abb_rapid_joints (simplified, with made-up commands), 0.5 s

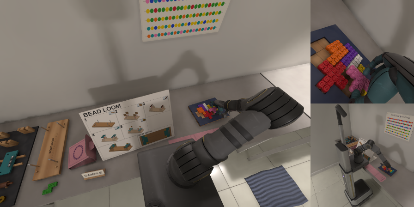R joints 80 41 17 105 49 33 -114, 334 -340 41, 0 0 -100, 100 10 0, 22, tips 13 15 91, 14 61 92, 5 38 52. Torso joints 581. Base. Camera 9 139 723, 56 -14 -81, -25 -97 0
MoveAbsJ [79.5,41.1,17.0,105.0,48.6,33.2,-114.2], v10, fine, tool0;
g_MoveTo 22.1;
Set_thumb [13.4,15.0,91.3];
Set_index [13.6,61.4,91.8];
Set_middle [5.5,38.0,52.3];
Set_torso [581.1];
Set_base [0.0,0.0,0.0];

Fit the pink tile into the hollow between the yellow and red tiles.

MoveAbsJ [78.8,42.3,16.4,104.2,48.4,32.9,-113.1], v10, fine, tool0;
g_MoveTo 6.7;
Set_thumb [13.4,21.1,89.7];
Set_index [14.7,53.9,89.5];
Set_middle [5.5,38.0,52.2];
